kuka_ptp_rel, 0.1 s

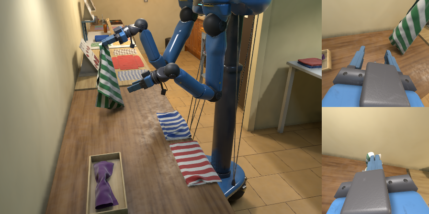R joints -27 28 129 -24 -90 -12, 612 -48 1244, 93 2 -37, 15 -93 34, 2. L joints 20 -9 138 42 -78 -35, 495 212 1065, 81 -40 -43, -44 -90 0, 60. Torso joints 688. Base. Camera 602 1481 1540, -17 -89 -42, -98 20 -2

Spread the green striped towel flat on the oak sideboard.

R: PTP_REL {A1 -1.30, A2 0.50, A3 -0.04, A4 -1.93, A5 1.33, A6 3.76}
R: GRIP(2.1)
L: PTP_REL {A1 0.02, A2 -0.08, A3 0.29, A4 -0.13, A5 0.18, A6 0.57}
